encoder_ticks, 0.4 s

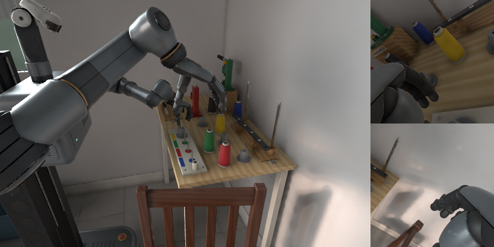R joints 87 92 -51 128 90 -85 60, 514 -208 386, 1 1 -100, 100 0 1, 96, tips 17 -13 122, 29 106 123, 6 107 125, -18 107 121. L joints 29 67 -41 130 29 -97 89, 526 268 102, 0 6 -100, -84 -55 -4, 44, tips 17 -16 124, 26 -76 125, 6 -77 125, -13 -41 61. Torso joints 577. Base. Camera 411 -766 628, 11 88 -47, 99 -13 -2
3041,3090,1467,3499,3073,1085,2730,96,17,-13,122,29,106,123,6,107,125,-18,107,121,2376,2811,1585,3529,2383,942,3062,44,17,-16,124,26,-76,125,6,-77,125,-13,-41,61,577,0,0,2048

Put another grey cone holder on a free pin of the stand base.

3040,3091,1467,3500,3073,1085,2729,96,17,-13,122,29,106,124,6,107,125,-18,107,121,2382,2853,1651,3389,2476,1124,2874,48,17,-14,124,26,-78,125,6,-79,125,-13,-40,66,577,0,0,2048
